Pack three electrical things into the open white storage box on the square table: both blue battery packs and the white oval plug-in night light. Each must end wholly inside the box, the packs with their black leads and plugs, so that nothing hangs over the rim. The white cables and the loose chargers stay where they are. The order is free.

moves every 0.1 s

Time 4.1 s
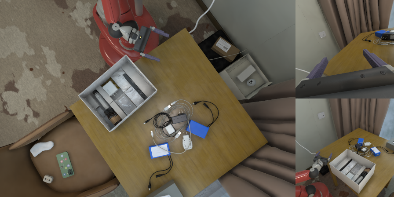C586 R517743325594507466466506406110e444744430

R500500499
R500498499
R500492499e500492500
R500484499e500483500
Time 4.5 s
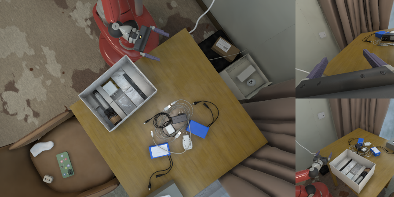C586 R517741325594507466466506406110e444743430

R500477499e500477500
R500473499e501477500
R500473499e501478500
R500477498e500478499
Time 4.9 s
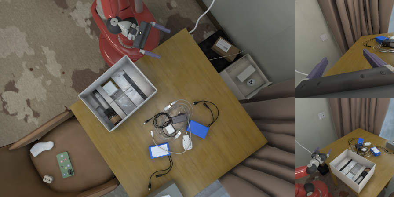C586 R517730325594507466465506406110e444733430

R500480498e500478499
R499480499e500478500
R499479499e500478500
R500480499e499478500
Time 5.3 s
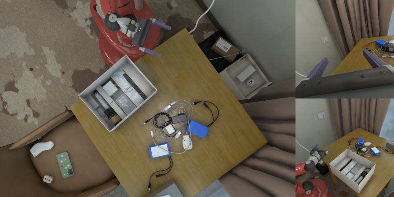C586 R517721325594507466465506406110e444724430

R500485499e499479500
R500493499
hold
hold
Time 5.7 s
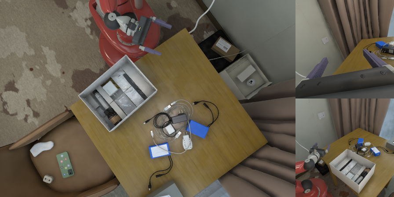C586 R517719325594507466466506406110e444719430

hold
hold
R504500487501499503497
R509501475502497507491
R514502461503496511500
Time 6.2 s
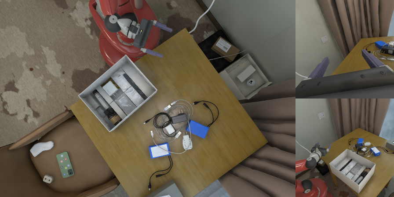C586 R519719321594512468467505406101e446715424

R516502454504496513494
R518502449504496514500
R519502448503497514495
R520502447502499513500
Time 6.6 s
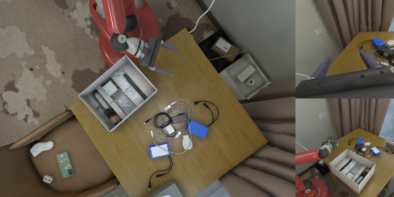C586 R526719300591532474472504404090e456704401

R520501448502501511495
R520501448502503510500
R520501448502505509495
R521502447502506508500
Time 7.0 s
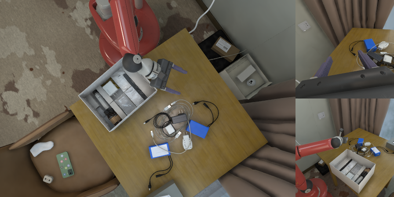C586 R535720278584547473468503405080e467700379

R521504448501507507497
R521508449501506506500
R520512450501505505500
R518519451501504504500
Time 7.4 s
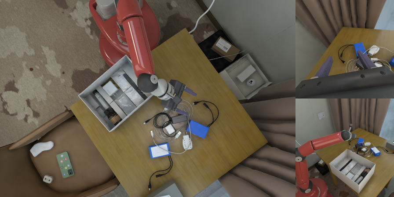C586 R544724256577556468461502408077e477703359

R517523454500503503500
R515524459
R513523465499501501500
R509518474
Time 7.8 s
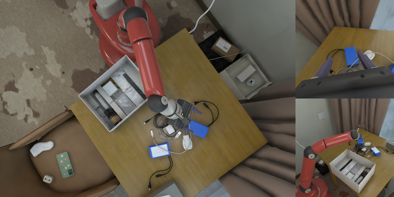C586 R551734239574559467458501409077e485709342

R506512482
R502505491
hold
hold
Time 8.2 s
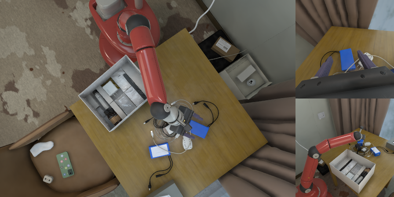C586 R552738234573559466458500409077e487712338

R500499501
hold
R503505499501500501500
R508513496501501502500
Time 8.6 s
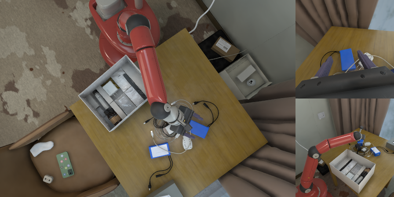C586 R553739233573559466458500409077e487712337

R514522493501501503500
R517527492502500504500
R515527493502500503500
R512524494501500502500
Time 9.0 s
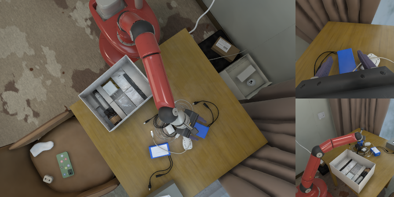C586 R560749230570564467457501410077e492716333

R508520496
R506517497
R503512499500501500500
hold
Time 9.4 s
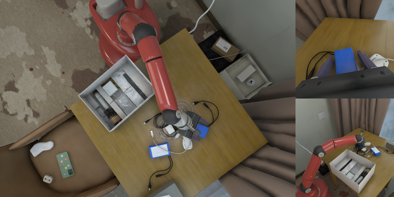C586 R563757229569564467457500410077e494718331

hold
hold
R499499500500500500460
R500499500500500500460
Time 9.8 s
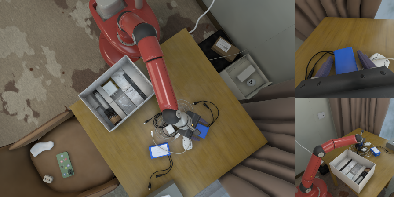C586 R563757229569564467457500410069e494717331

R500499500500500500460
R499499501500500500460
R499499501500500500490
R499499501500500500490
R499499500500500500490
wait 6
R498499501
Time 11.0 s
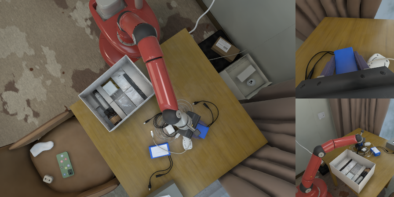C586 R563757229569564467457500410056e494718331

hold
hold
hold
R501490500499500496500
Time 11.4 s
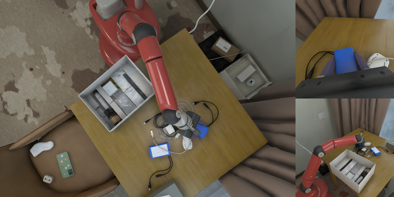C586 R562757229569564467457500410056e494717331

R504482499498500492500
R505474498498500488500
R505470498498500486500
R505469498498500485500
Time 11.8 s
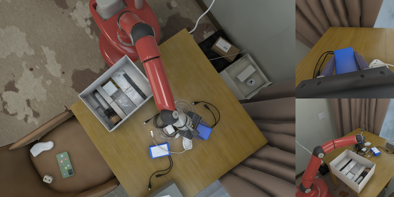C586 R565749228578553466457505410056e491717331

R506469498499500485500
R506471498499500485500
R505473498499500486500
R503477499499500488500
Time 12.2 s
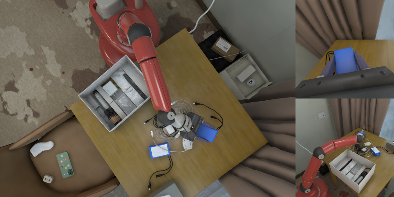C586 R567737227587535465459512410056e488716330

R502482500499499491500
R501489500
hold
hold
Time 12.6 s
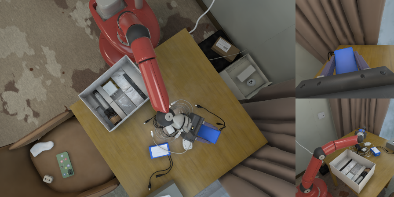C586 R568732226590527465461514409056e487717329

hold
hold
hold
R500499502
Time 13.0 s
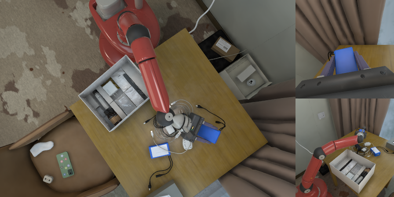C586 R568732226590527465461514409056e487717329

hold
hold
hold
hold
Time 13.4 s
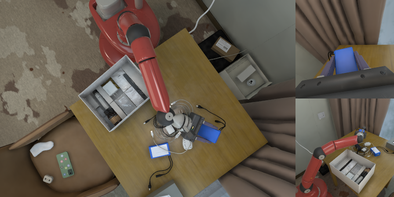C586 R568732227590528465461514409056e487716330

hold
hold
R498487501499500500500
R496473502498500500500
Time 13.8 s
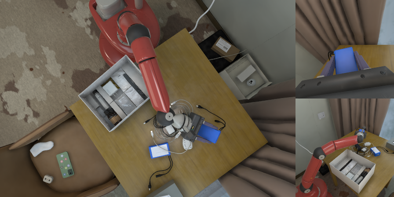C586 R568731226590527465461514409056e487716330

R493459504497500501500
R490452504496500502500
R486448505495501502500
R482449507495501501500
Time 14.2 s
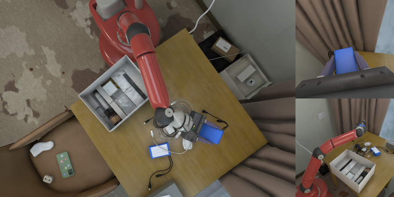C586 R565713228589528464460508409056e487716331

R475450510496502501500
R470454511496502501500
R464458513497503501500
R460464514498503501500
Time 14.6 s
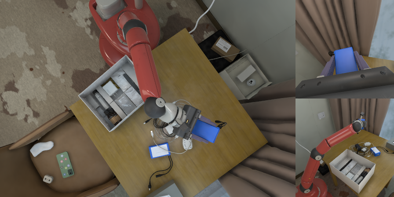C586 R553694232587528459457503410056e483713334

R456469517498503501500
R453475517498504500500
R452480518499504500500
R451482518500504500500
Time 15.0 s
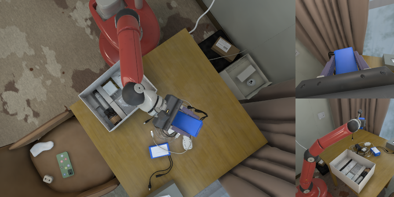C586 R534683239584527454452500412056e476708343

R450484518500505500500
R450485519500505500500
R450485519500505500500
R450486519500504500500
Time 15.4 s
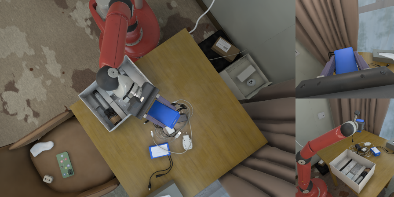C586 R513677247581527448446500416056e470704353

R450487519500504500500
R449489520500505501500
R450491523501505501500
R450495524501505501500
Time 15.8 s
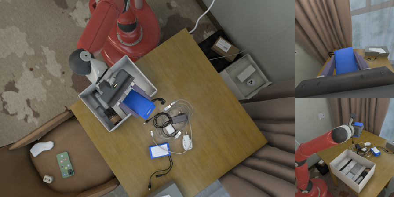C586 R492673255577528443441500420056e466702360

R451500526502505502500
R453503528502506503500
R455508530503506503500
R456512531503506504500
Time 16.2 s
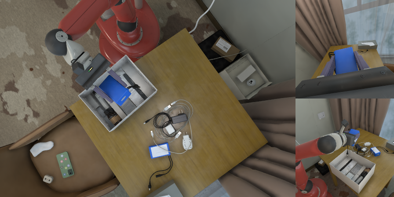C586 R472674267571532438434500425056e465701369

R458517532504506504500
R462522533504506505500
R465527533505506505500
R469532532506506505500
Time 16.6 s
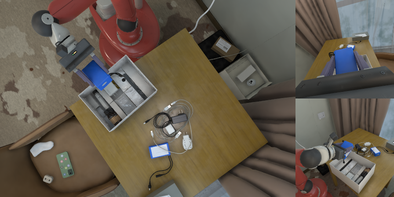C586 R456684280563540434428500431056e465700381

R477539526507507506500
R487545518507507506500
R501548507507506506500
R513547496506505505500
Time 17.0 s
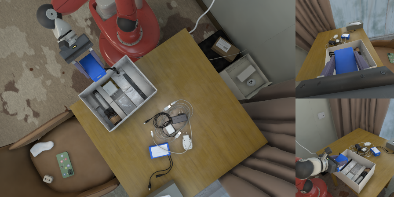C586 R450702288553551432421500438056e468701393

R522543487505505504500
R526538482505504503500
R529534479504503503500
R531532478503503502500
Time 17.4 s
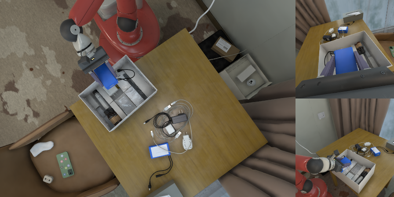C586 R460719281547558433418500443056e471702397

R531531478503503502500
R530530478503503502500
R529530478503503502500
R527530480503502502500
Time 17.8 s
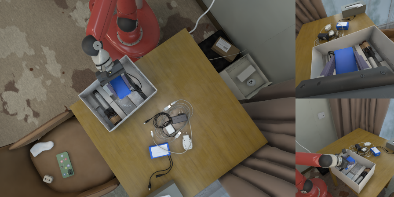C586 R473733272542562434416500446056e471701395

R521528484502501501500
R514526489501501500500
R508522493
R504518496
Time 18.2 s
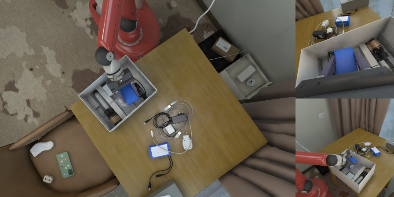C586 R480744267540564435415500448056e471701391

R502516497
R500514498
R500508499
hold
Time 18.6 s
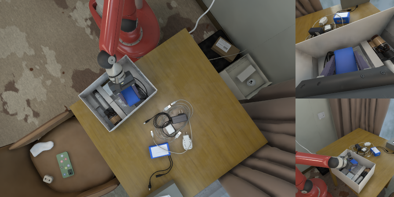C586 R480750266540564435415500448056e470701389

hold
hold
hold
hold
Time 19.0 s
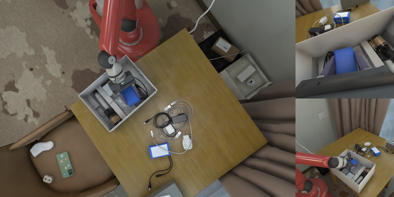C586 R480750266540564435415500448056e470701389

R499499500
hold
hold
R499499500
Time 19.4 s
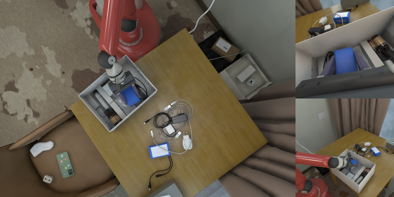C586 R480750266540564435415500448056e470701389

hold
hold
hold
hold
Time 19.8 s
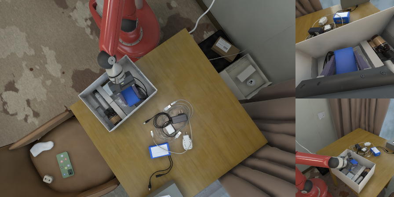C586 R480750265540564435415500448056e470701389

hold
hold
hold
hold
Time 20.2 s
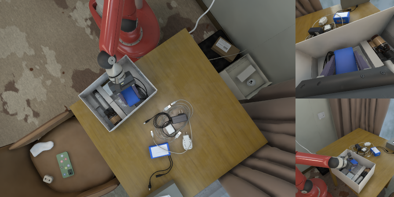C586 R480750265540564435415500448056e470701389

R500500500500500501513
hold
hold
hold
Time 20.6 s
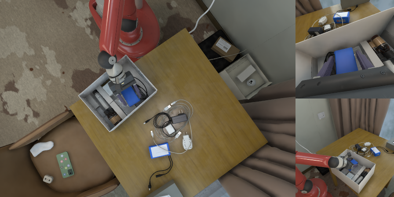C586 R480750265540564435415500448069e470701389

hold
hold
hold
hold
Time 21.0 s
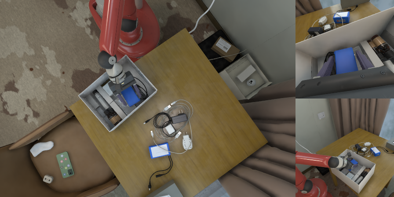C586 R480750265540564435415500448069e470701389

R499488502
R499474503499500499500
R504461500495500496500
R511455494492501494500
